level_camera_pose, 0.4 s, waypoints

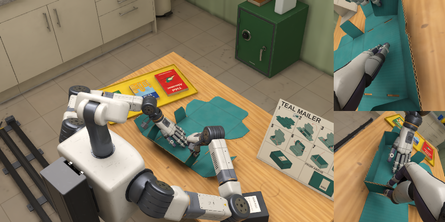R 31 1425 1247, -4 100 -3, -59 0 81, 0, tips 15 39 124, 18 50 125, 6 45 63, -10 42 56, -22 41 51. L -102 1492 1395, -16 98 9, -92 -18 35, 31, tips 55 -104 74, 27 -145 95, 3 -154 101, -17 -145 97, -40 -123 85. Base. Camera 1500, -4 68 73, 100 6 0
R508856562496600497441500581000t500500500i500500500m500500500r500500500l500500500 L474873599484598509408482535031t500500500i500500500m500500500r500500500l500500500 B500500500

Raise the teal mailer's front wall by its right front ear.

R512862567494600495441501581000t503523491i503478489l501499501 L472877599474596510410472534016i500499499m505530523l500500501
